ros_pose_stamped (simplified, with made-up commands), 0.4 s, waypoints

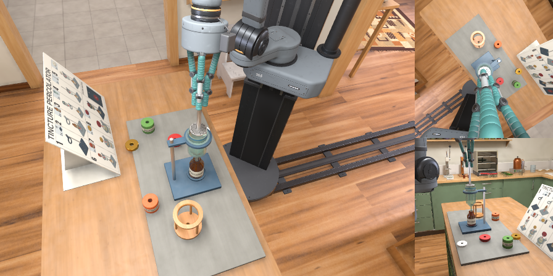R 519 -84 1224, 29 12 -95, 76 -63 15, 15. Camera 978 137 1723, -57 -24 -78, -45 89 6
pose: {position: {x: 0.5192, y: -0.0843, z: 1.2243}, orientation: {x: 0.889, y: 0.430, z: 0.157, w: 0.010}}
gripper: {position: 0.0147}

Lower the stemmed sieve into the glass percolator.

pose: {position: {x: 0.5211, y: -0.0848, z: 1.1783}, orientation: {x: 0.889, y: 0.431, z: 0.152, w: 0.010}}
gripper: {position: 0.0099}
